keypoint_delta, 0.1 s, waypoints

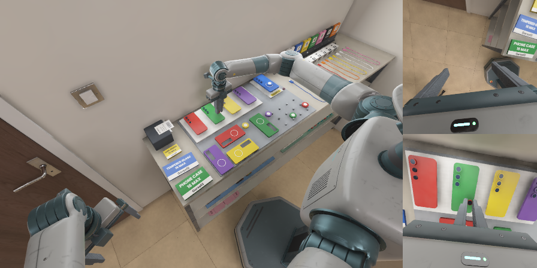R 49 794 711, 1 100 0, 82 0 57, 15. L -283 614 73, 0 100 0, 59 0 81, 128. Base. Camera 866, -5 82 57, 100 6 0

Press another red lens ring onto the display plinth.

R382500469503500507489500497 L500500500500500500500500500 B500500500
